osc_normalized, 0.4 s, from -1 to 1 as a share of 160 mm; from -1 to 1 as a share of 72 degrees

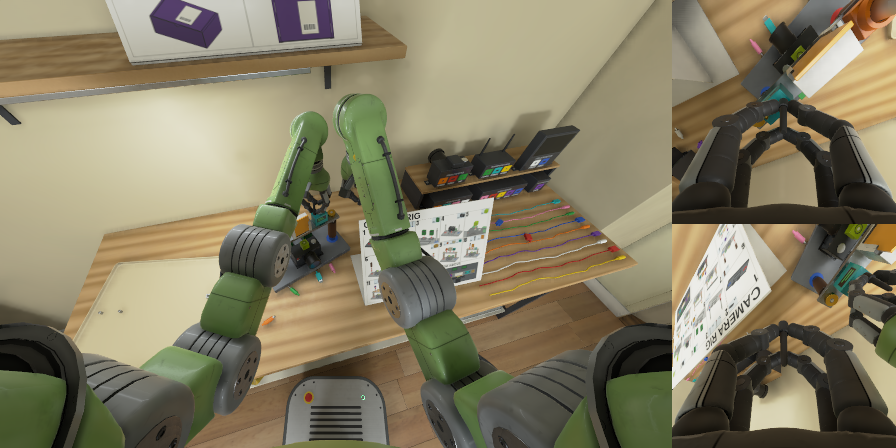R 565 -71 1159, 23 -13 -96, 48 88 0, 6, tips 18 -11 146, 18 11 147, -18 5 146, -18 -6 146. L 610 64 1065, -1 0 -100, 22 98 0, 6, tips 18 10 146, 18 -12 146, -18 -6 145, -18 5 145. Base. Head 0 52. Camera 110 0 1616, 61 0 -79, 0 -100 0

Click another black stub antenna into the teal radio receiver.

[0.000, 0.000, 0.000, 0.000, 0.000, 0.000, 1.00, 0.000, 0.000, 0.000, 0.000, 0.000, 0.000, 0.000, 0.000, 0.000, 0.000, 0.000, 0.000, 0.003, 0.000, -0.032, 0.000, 0.000, 0.000, 1.00, 0.000, 0.000, 0.000, 0.000, 0.000, 0.000, 0.000, 0.000, 0.000, 0.000, 0.000, 0.000, 0.000, 0.000, 0.000, 0.000, 0.000]
